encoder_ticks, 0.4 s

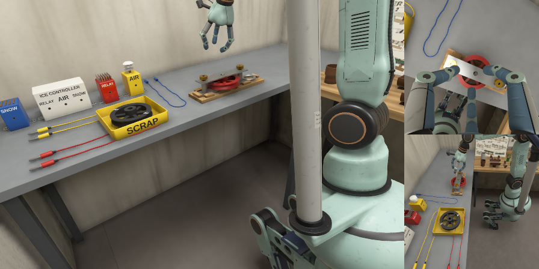R joints -18 -8 92 -6 60 106, 488 128 992, 36 10 -93, 7 -99 -8, 51, tips 0 -34 147, 29 17 146, -29 17 146. Torso joints 24. Base. Camera -332 548 1180, 78 -32 -53, -42 -90 -8
1838,1962,3092,1979,2736,3252,51,0,-34,147,29,17,146,-29,17,146,24,0,0,2048

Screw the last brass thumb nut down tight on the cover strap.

1839,1953,3099,1972,2724,3261,51,0,-34,147,29,16,146,-29,18,146,24,0,0,2048
